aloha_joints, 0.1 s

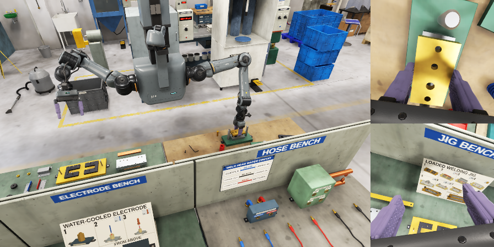R joints 60 135 -31 127 -64 31 -92, 301 -521 1444, 59 -1 -81, 34 -90 26, 94. L joints 28 103 -87 113 -31 -9 6, 163 548 941, 0 0 -100, 100 -1 0, 56. Torso joints 590. Base. Camera 1315 -181 2072, -76 19 -62, 27 96 -3
[0.487, 1.790, -1.522, 1.979, -0.545, -0.155, 0.099, 0.59, 1.047, 2.361, -0.534, 2.224, -1.112, 0.548, -1.610, 1.00, 0.590, 0.000, 0.000, 0.000]

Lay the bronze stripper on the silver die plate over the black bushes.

[0.485, 1.788, -1.520, 1.976, -0.546, -0.153, 0.080, 0.49, 1.048, 2.361, -0.535, 2.226, -1.111, 0.547, -1.609, 1.00, 0.590, 0.000, 0.000, 0.000]
